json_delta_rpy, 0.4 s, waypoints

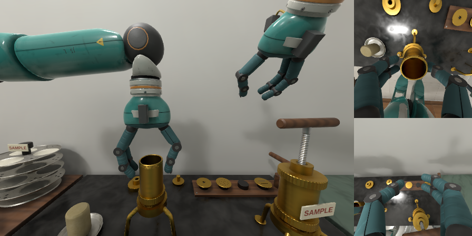R 536 -69 317, 66 21 -72, 31 -95 1, 35, tips 0 -26 145, 12 25 147, -12 25 147. L 404 150 155, 2 -1 -100, 35 -94 1, 57, tips 0 38 146, 12 -37 146, -12 -37 147. Camera 197 27 292, 95 29 -14, 29 -96 0

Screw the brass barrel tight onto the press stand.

{"right": {"position": {"x": -0.3, "y": 0.3, "z": 0.0}, "rotation": {"roll": -0.4, "pitch": 0.8, "yaw": 0.0}, "thumb": {"thumb_x": 0.0, "thumb_y": -0.9, "thumb_z": 0.3}, "index": {"index_x": 0.0, "index_y": 0.1, "index_z": 0.2}, "middle": {"middle_x": 0.0, "middle_y": 0.4, "middle_z": 0.2}}, "left": {"position": {"x": 0.1, "y": 0.0, "z": 0.4}, "rotation": {"roll": -0.6, "pitch": 0.9, "yaw": 52.5}, "thumb": {"thumb_x": 0.0, "thumb_y": -0.4, "thumb_z": -0.9}, "index": {"index_x": 0.0, "index_y": -0.1, "index_z": 0.2}, "middle": {"middle_x": 0.0, "middle_y": -0.3, "middle_z": 0.4}}}
